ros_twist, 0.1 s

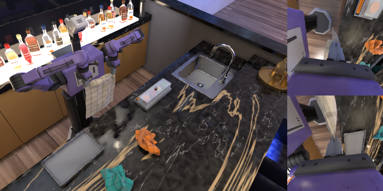R 310 -135 348, 0 0 -100, 100 0 0, 3. L 308 97 310, 1 0 -100, 100 1 1, 2. Base. Camera 1129 -627 1261, -40 55 -73, 75 66 8

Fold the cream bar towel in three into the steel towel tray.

right_twist: {linear: {x: 0.093, y: -0.005, z: -0.027}, angular: {x: 0.00, y: 0.00, z: 0.00}}
right_gripper: {position: 0.000}
left_twist: {linear: {x: 0.091, y: -0.001, z: -0.027}, angular: {x: 0.00, y: 0.00, z: 0.00}}
left_gripper: {position: 0.001}
cmd_vel: {linear: {x: 0.000, y: 0.000}, angular: {z: 0.00}}
